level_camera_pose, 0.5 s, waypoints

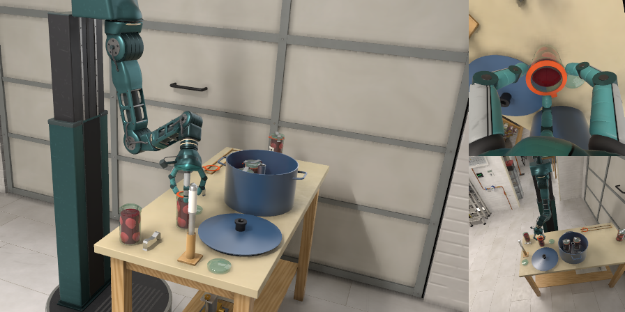R -117 668 1484, 0 100 0, -4 0 100, 68, tips 0 -43 152, 37 21 153, -36 21 152. Base. Camera 793, 2 33 94, 100 -7 0
R471667621500600500496500600068t500500500i500500500m500500500 B500500500

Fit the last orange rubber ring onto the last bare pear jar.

R473660636506600496488505599076t500496500i504503500m497502500
